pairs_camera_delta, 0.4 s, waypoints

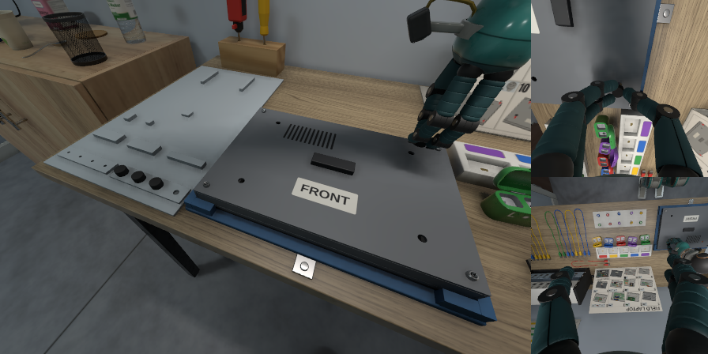R 468 -201 -155, 0 66 75, -93 -28 24, 126, tips 0 -75 146, 12 74 147, -12 74 147. L 227 -64 277, -2 68 73, 37 -67 64, 8, tips 0 13 145, 12 -10 146, -12 -13 147. Base. Head 22 49. Camera 235, 0 -66 -75

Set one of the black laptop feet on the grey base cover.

R: position x=+0 y=+0 z=+0 rotation rx=+0.1 ry=-0.1 rz=+0.1 | L: position x=+0 y=+7 z=+10 rotation rx=+0.0 ry=+0.0 rz=-0.1 grip=-8 thumb thumb_x=+0 thumb_y=-4 thumb_z=-1 index index_x=+0 index_y=+3 index_z=-1 middle middle_x=+0 middle_y=+5 middle_z=-1 | base forward=+0 left=+0 turn_left=+0.0
